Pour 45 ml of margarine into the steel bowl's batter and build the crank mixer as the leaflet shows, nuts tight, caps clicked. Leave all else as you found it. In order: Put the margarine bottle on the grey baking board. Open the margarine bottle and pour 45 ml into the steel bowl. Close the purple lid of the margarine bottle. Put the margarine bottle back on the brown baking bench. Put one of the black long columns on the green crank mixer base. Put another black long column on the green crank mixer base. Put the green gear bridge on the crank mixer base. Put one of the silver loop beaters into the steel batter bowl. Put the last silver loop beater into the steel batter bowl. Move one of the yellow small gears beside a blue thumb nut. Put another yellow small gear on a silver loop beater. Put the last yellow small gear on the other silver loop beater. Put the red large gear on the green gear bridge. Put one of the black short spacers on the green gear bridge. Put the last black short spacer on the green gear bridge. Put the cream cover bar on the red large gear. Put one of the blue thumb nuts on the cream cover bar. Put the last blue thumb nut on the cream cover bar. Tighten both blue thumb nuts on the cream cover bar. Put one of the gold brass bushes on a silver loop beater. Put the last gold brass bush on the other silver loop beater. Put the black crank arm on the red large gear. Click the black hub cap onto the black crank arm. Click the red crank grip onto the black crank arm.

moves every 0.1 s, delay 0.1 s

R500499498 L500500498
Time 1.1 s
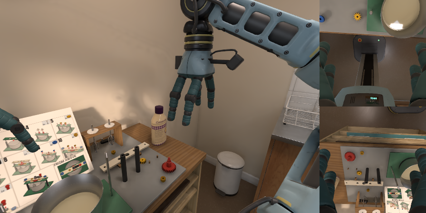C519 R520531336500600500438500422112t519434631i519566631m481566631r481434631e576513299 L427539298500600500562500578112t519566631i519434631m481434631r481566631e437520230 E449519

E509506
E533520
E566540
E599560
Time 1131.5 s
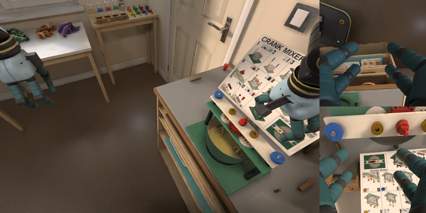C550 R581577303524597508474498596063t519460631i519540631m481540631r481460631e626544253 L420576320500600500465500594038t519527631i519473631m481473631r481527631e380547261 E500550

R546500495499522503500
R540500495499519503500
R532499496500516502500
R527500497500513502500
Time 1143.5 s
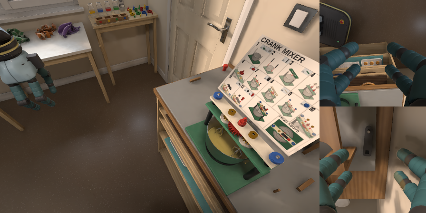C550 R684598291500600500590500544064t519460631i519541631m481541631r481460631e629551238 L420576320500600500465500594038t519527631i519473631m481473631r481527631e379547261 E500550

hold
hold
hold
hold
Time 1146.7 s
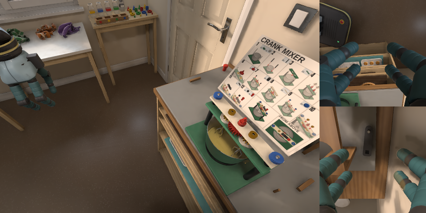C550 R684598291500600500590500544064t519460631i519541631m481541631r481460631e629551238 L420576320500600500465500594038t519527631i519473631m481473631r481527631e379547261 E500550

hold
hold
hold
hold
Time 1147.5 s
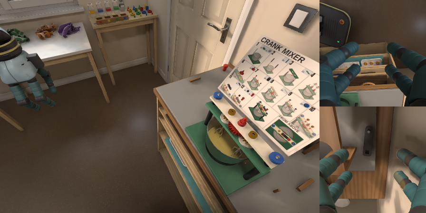C550 R684598291500600500590500544064t519460631i519541631m481541631r481460631e629551238 L420576320500600500465500594038t519527631i519473631m481473631r481527631e379547261 E500550

hold
hold
hold
hold
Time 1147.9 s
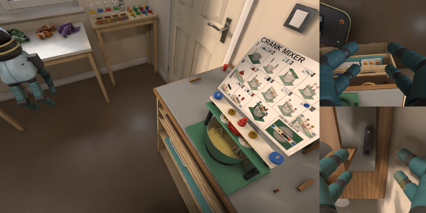C550 R684598291500600500590500544064t519460631i519541631m481541631r481460631e629551238 L420576320500600500465500594038t519527631i519473631m481473631r481527631e379547261 E500550

hold
hold
hold
hold
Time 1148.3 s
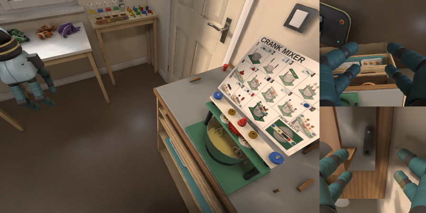C550 R684598291500600500590500544064t519460631i519541631m481541631r481460631e629551238 L420576320500600500465500594038t519527631i519473631m481473631r481527631e379547261 E500550

hold
hold
hold
hold
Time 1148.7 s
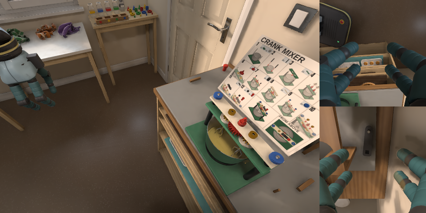C550 R684598291500600500590500544064t519460631i519541631m481541631r481460631e629551238 L420576320500600500465500594038t519527631i519473631m481473631r481527631e379547261 E500550

hold
hold
hold
hold
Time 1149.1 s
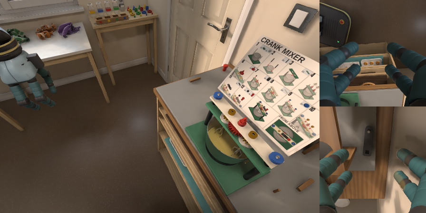C550 R684598291500600500590500544064t519460631i519541631m481541631r481460631e629551238 L420576320500600500465500594038t519527631i519473631m481473631r481527631e379547261 E500550

hold
hold
hold
hold
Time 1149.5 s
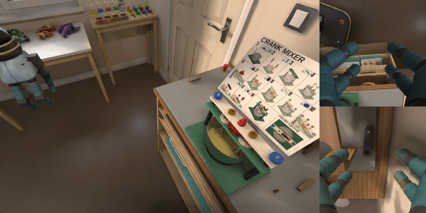C550 R684598291500600500590500544064t519460631i519541631m481541631r481460631e629551238 L420576320500600500465500594038t519527631i519473631m481473631r481527631e379547261 E500550

R499502499t500511500i500489500m500489500r500511500
R499505499t500512500i500488500m500488500r500512500
R499507499t500512500i500488500m500488500r500512500
R499508499t500511500i500488500m500488500r500512500
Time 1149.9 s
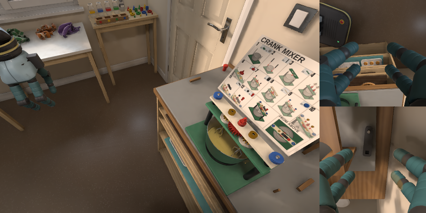C550 R684600291500600500590500544046t519470631i519532631m481532631r481469631e629551238 L420576320500600500465500594038t519527631i519473631m481473631r481527631e379547261 E500550

R499508500t500503499i500496499m500496499r500505499
R499508500t500507498i500490498m500490498r500510497
R499508500501500501500t500501500i500499500m500499500r500502500
R500508500t500505499i500494499m500494499r500506499
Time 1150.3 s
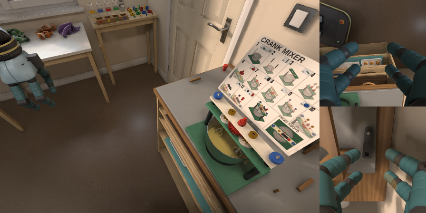C550 R684603292500600500590500544028t519478630i519522630m481522630r481479630e629551238 L420576320500600500465500594038t519527631i519473631m481473631r481527631e379547261 E500550

R500509499t500500501i500499501m500499501r500500501
R500509500t500502500i500496500m500496500r500503500
R501510500t500498501i500502501m500502501r500498501
R501511500t500499501i500501501m500501501
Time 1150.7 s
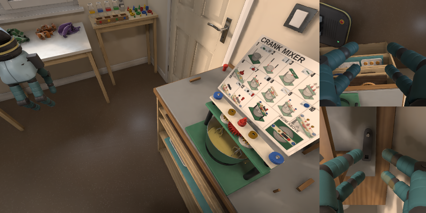C550 R684607292499600500590501544024t519480631i519520630m481520630r481481630e629552239 L420576320500600500465500594038t519527631i519473631m481473631r481527631e379547261 E500550

R501514500
R501517499
R501522499
R500526499
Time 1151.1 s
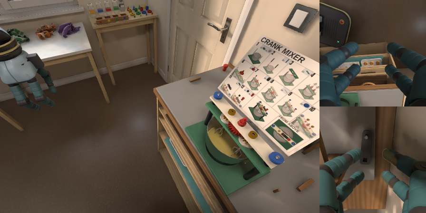C550 R685614292499600500590501544026t519479632i519521631m481521631r481479631e629552240 L420576320500600500465500594038t519527631i519473631m481473631r481527631e379547261 E500550

R499528499
R498528498
R497527498
R495524497
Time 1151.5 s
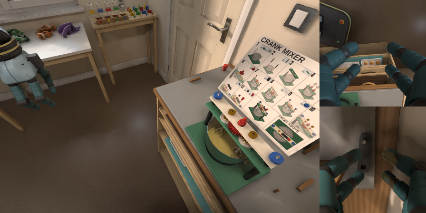C550 R685623292499600500590501544026t519479632i519521631m481521631r481479631e629554242 L420576321500600500465500594038t519527631i519473631m481473631r481527631e379547261 E500550

R496515497
R498506498
hold
hold
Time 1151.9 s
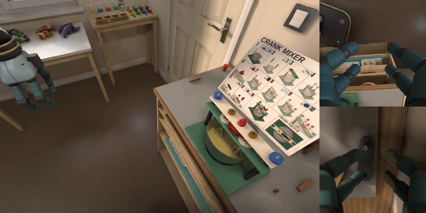C550 R684628292499600500590501544026t519479632i519521631m481521631r481479631e629554242 L420576320500600500465500594038t519527631i519473631m481473631r481527631e379547261 E500550

R499499499
hold
hold
R498499499
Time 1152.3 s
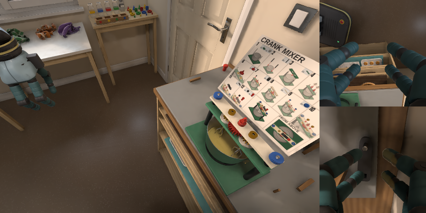C550 R684628292499600500590501544026t519479632i519521631m481521631r481479631e629554242 L420576320500600500465500594038t519527631i519473631m481473631r481527631e379547261 E500550

R497498499
hold
hold
hold
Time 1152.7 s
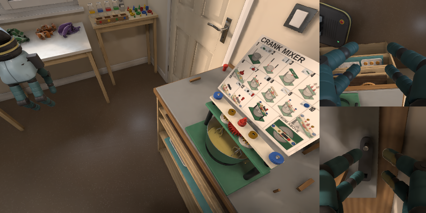C550 R683628292499600500590501544026t519479632i519521631m481521631r481479631e629554241 L420576320500600500465500594038t519527631i519473631m481473631r481527631e379547261 E500550

hold
hold
hold
hold
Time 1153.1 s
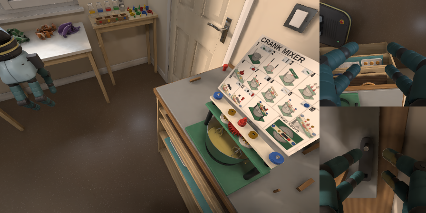C550 R683628292499600500590501544026t519479632i519521631m481521631r481479631e629554241 L420576320500600500465500594038t519527631i519473631m481473631r481527631e379547261 E500550

hold
hold
hold
hold
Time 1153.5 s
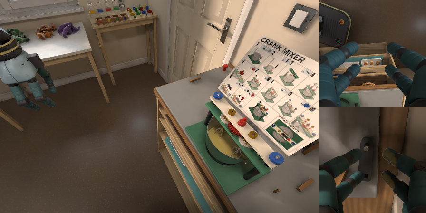C550 R683628292499600500590501544026t519479632i519521631m481521631r481479631e629554241 L420576320500600500465500594038t519527631i519473631m481473631r481527631e379547261 E500550

hold
hold
hold
hold
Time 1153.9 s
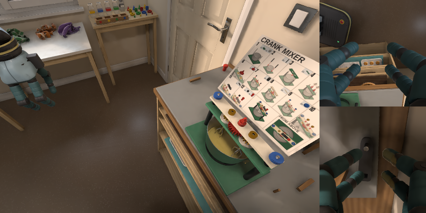C550 R683628292499600500590501544026t519479632i519521631m481521631r481479631e629554241 L420576320500600500465500594038t519527631i519473631m481473631r481527631e379547261 E500550

hold
hold
hold
hold
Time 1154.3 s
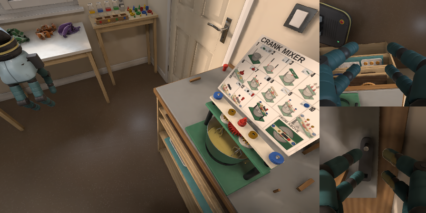C550 R683628292499600500590501544026t519479632i519521631m481521631r481479631e629554241 L420576320500600500465500594038t519527631i519473631m481473631r481527631e379547261 E500550

hold
hold
hold
hold
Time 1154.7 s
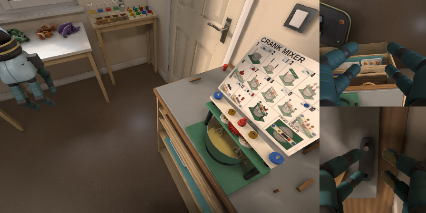C550 R683628292499600500590501544026t519479632i519521631m481521631r481479631e629554241 L420576320500600500465500594038t519527631i519473631m481473631r481527631e379547261 E500550

hold
hold
hold
hold
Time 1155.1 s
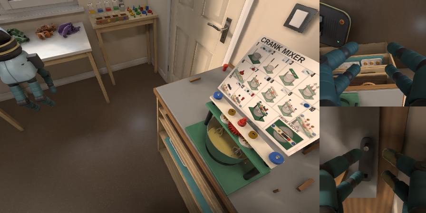C550 R683628292499600500590501544026t519479632i519521631m481521631r481479631e629554241 L420576320500600500465500594038t519527631i519473631m481473631r481527631e379547261 E500550

hold
hold
hold
hold
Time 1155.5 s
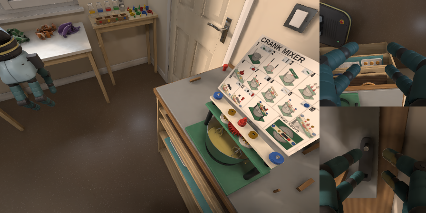C550 R683628292499600500590501544026t519479632i519521631m481521631r481479631e629554241 L420576320500600500465500594038t519527631i519473631m481473631r481527631e379547261 E500550

hold
hold
hold
hold
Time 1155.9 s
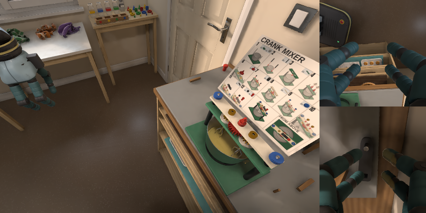C550 R683628292499600500590501544026t519479632i519521631m481521631r481479631e629554241 L420576320500600500465500594038t519527631i519473631m481473631r481527631e379547261 E500550

hold
hold
hold
hold
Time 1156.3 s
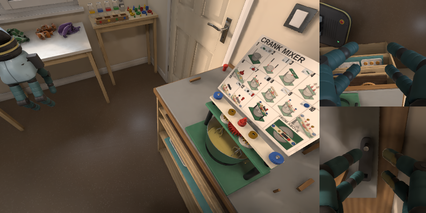C550 R683628292499600500590501544026t519479632i519521631m481521631r481479631e629554241 L420576320500600500465500594038t519527631i519473631m481473631r481527631e379547261 E500550

hold
hold
hold
hold
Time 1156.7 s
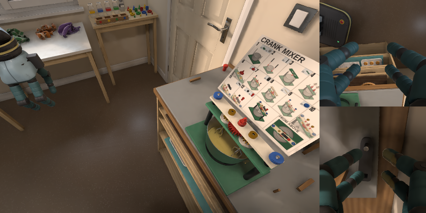C550 R683628292499600500590501544026t519479632i519521631m481521631r481479631e629554241 L420576320500600500465500594038t519527631i519473631m481473631r481527631e379547261 E500550

hold
hold
hold
hold
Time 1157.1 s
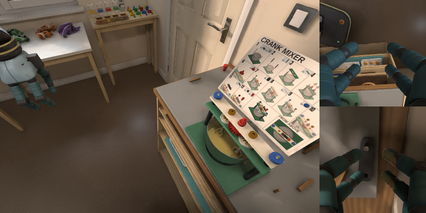C550 R683628292499600500590501544026t519479632i519521631m481521631r481479631e629554241 L420576320500600500465500594038t519527631i519473631m481473631r481527631e379547261 E500550

hold
hold
hold
hold
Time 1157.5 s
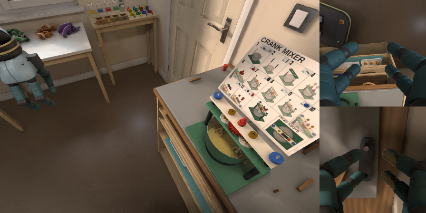C550 R683628292499600500590501544026t519479632i519521631m481521631r481479631e629554241 L420576320500600500465500594038t519527631i519473631m481473631r481527631e379547261 E500550

hold
hold
hold
hold
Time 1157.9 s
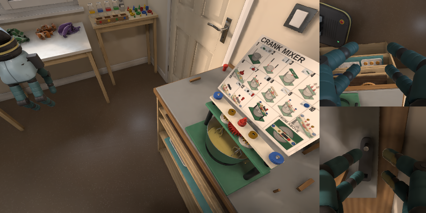C550 R683628292499600500590501544026t519479632i519521631m481521631r481479631e629554241 L420576320500600500465500594038t519527631i519473631m481473631r481527631e379547261 E500550

hold
hold
hold
hold
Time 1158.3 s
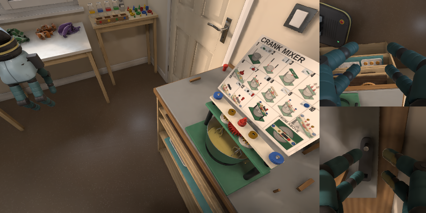C550 R683628292499600500590501544026t519479632i519521631m481521631r481479631e629554241 L420576320500600500465500594038t519527631i519473631m481473631r481527631e379547261 E500550

hold
hold
hold
hold
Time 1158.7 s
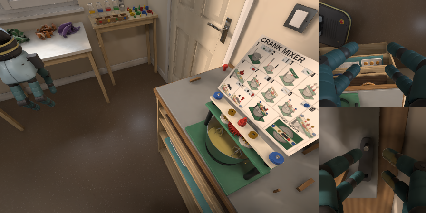C550 R683628292499600500590501544026t519479632i519521631m481521631r481479631e629554241 L420576320500600500465500594038t519527631i519473631m481473631r481527631e379547261 E500550

hold
hold
hold
hold
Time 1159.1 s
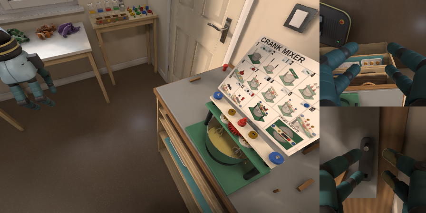C550 R683628292499600500590501544026t519479632i519521631m481521631r481479631e629554241 L420576320500600500465500594038t519527631i519473631m481473631r481527631e379547261 E500550

hold
hold
hold
hold
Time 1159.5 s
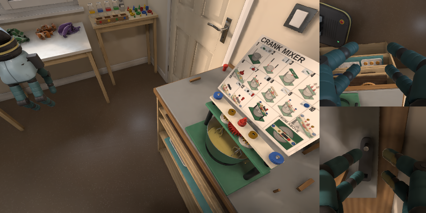C550 R683628292499600500590501544026t519479632i519521631m481521631r481479631e629554241 L420576320500600500465500594038t519527631i519473631m481473631r481527631e379547261 E500550

hold
hold
hold
hold
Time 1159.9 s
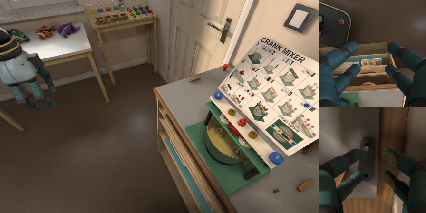C550 R683628292499600500590501544026t519479632i519521631m481521631r481479631e629554241 L420576320500600500465500594038t519527631i519473631m481473631r481527631e379547261 E500550

hold
hold
hold
hold
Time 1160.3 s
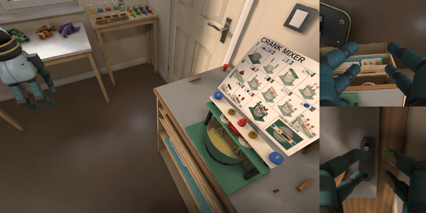C550 R683628292499600500590501544026t519479632i519521631m481521631r481479631e629554241 L420576320500600500465500594038t519527631i519473631m481473631r481527631e379547261 E500550

hold
hold
hold
hold
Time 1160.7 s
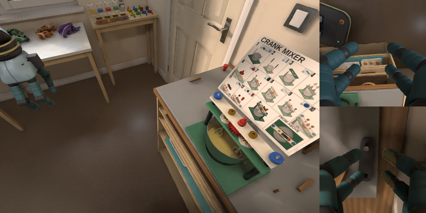C550 R683628292499600500590501544026t519479632i519521631m481521631r481479631e629554241 L420576320500600500465500594038t519527631i519473631m481473631r481527631e379547261 E500550

hold
hold
hold
hold
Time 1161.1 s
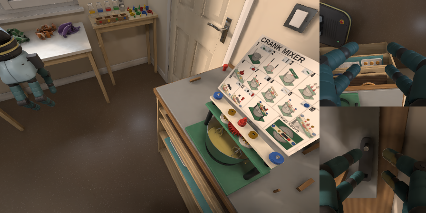C550 R683628292499600500590501544026t519479632i519521631m481521631r481479631e629554241 L420576320500600500465500594038t519527631i519473631m481473631r481527631e379547261 E500550

hold
hold
hold
hold
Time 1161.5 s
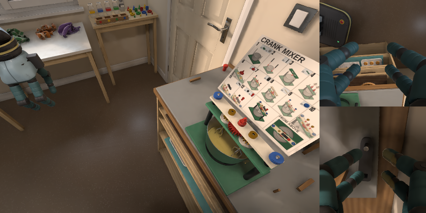C550 R683628292499600500590501544026t519479632i519521631m481521631r481479631e629554241 L420576320500600500465500594038t519527631i519473631m481473631r481527631e379547261 E500550

hold
hold
hold
hold
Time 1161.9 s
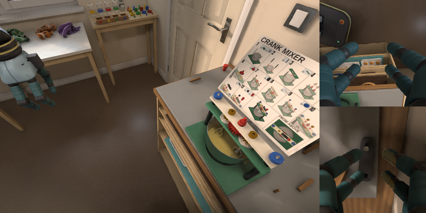C550 R683628292499600500590501544026t519479632i519521631m481521631r481479631e629554241 L420576320500600500465500594038t519527631i519473631m481473631r481527631e379547261 E500550

hold
hold
hold
hold
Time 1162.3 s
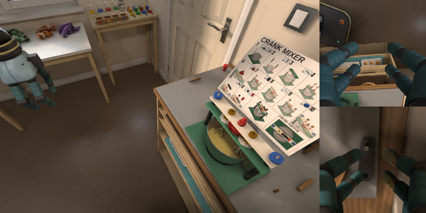C550 R683628292499600500590501544026t519479632i519521631m481521631r481479631e629554241 L420576320500600500465500594038t519527631i519473631m481473631r481527631e379547261 E500550

hold
hold
hold
hold
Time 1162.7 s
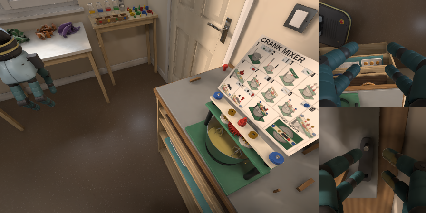C550 R683628292499600500590501544026t519479632i519521631m481521631r481479631e629554241 L420576320500600500465500594038t519527631i519473631m481473631r481527631e379547261 E500550

hold
hold
hold
hold
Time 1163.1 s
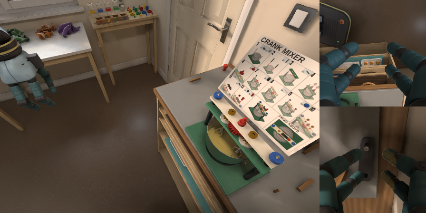C550 R683628292499600500590501544026t519479632i519521631m481521631r481479631e629554241 L420576320500600500465500594038t519527631i519473631m481473631r481527631e379547261 E500550

hold
hold
hold
hold
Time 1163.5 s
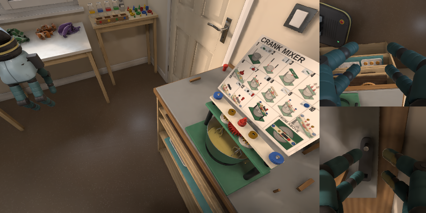C550 R683628292499600500590501544026t519479632i519521631m481521631r481479631e629554241 L420576320500600500465500594038t519527631i519473631m481473631r481527631e379547261 E500550

hold
hold
hold
hold
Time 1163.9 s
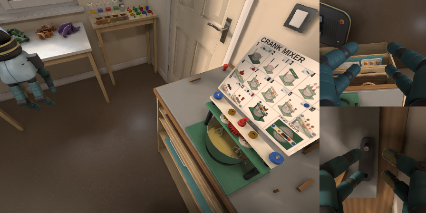C550 R683628292499600500590501544026t519479632i519521631m481521631r481479631e629554241 L420576320500600500465500594038t519527631i519473631m481473631r481527631e379547261 E500550

hold
hold
hold
R499500499500501500500t500491500i500509500m500509500r500491500
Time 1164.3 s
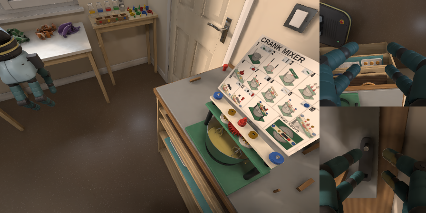C550 R683628292499600500590501544026t519479632i519521631m481521631r481479631e629554241 L420576320500600500465500594038t519527631i519473631m481473631r481527631e379547261 E500550

R499502499500502499500t500486500i500514500m500514500r500485500
R498503498m500513500r500487500
R498503498500502499500
R499502498500502500500
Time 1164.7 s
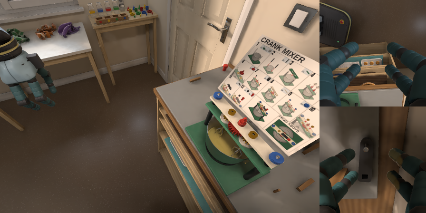C550 R683629292500600500591500542051t519466632i519533631m481533631r481467631e629554241 L420576320500600500465500594038t519527631i519473631m481473631r481527631e379547261 E500550

R499502498500502500500
R499503498500502500500
R499503498500502500500
R499503498500503500500i500501500
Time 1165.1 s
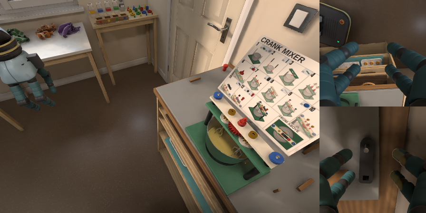C550 R683631291500600500592500540054t519465632i519535631m481535631r481465631e629554241 L420576321500600500465500594038t519527631i519473631m481473631r481527631e379547261 E500550

R499504498
R498506498500502499500
R498508498
R498510498
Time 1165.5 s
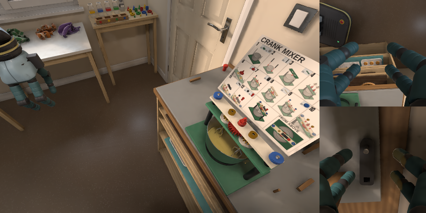C550 R683633291500600500593500537054t519465632i519535631m481535631r481465631e629555241 L420576320500600500465500594038t519527631i519473631m481473631r481527631e379547261 E500550

R499512498
R499513498
R499513499
R499508499
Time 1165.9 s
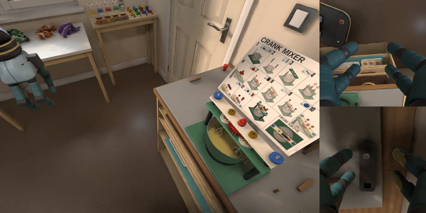C550 R683637291500600500593500537054t519465632i519535631m481535631r481465631e628556243 L420576321500600500465500594038t519527631i519473631m481473631r481527631e379547261 E500550

hold
hold
Rt500499500
hold
